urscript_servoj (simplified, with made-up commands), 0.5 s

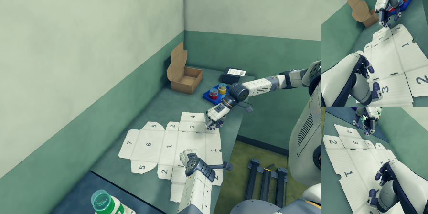R joints 14 56 -37 128 54 -50 -3, 417 -149 856, 10 12 -99, 59 79 15, 14, tips 18 27 107, 18 67 107, 6 43 75, -10 40 66, -21 39 60. L joints 84 54 -118 125 29 -27 50, 431 93 859, 10 -13 -99, -57 81 -16, 14, tips 17 -26 106, 17 -67 108, 6 -44 74, -10 -40 66, -21 -39 59. Torso joints 702. Base. Camera 283 508 1564, 43 -64 -64, -87 -49 -9
right: servoj([0.2420, 0.9825, -0.6400, 2.2291, 0.9459, -0.8706, -0.0582])
right: rq_move(219)
right: set_thumb([0.018, 0.027, 0.107])
right: set_index([0.018, 0.067, 0.107])
right: set_middle([0.006, 0.043, 0.075])
right: set_ring([-0.010, 0.040, 0.066])
right: set_little([-0.021, 0.039, 0.060])
left: servoj([1.4720, 0.9382, -2.0597, 2.1865, 0.5119, -0.4776, 0.8742])
left: rq_move(217)
left: set_thumb([0.017, -0.026, 0.106])
left: set_index([0.017, -0.067, 0.108])
left: set_middle([0.006, -0.044, 0.074])
left: set_ring([-0.010, -0.040, 0.066])
left: set_little([-0.021, -0.039, 0.059])
set_torso([0.702])
set_base([0.000, 0.000, 0.0000])

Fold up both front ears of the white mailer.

right: servoj([0.4036, 1.0515, -0.6865, 2.0375, 1.5368, -0.9429, -0.7258])
right: set_thumb([0.018, 0.027, 0.106])
right: set_index([0.017, 0.067, 0.108])
right: set_ring([-0.010, 0.040, 0.067])
left: servoj([1.6027, 0.9425, -2.2030, 2.2496, 0.6250, -0.3730, 0.7075])
left: set_ring([-0.010, -0.041, 0.066])
left: set_little([-0.021, -0.039, 0.060])
set_base([0.000, 0.000, 0.0002])
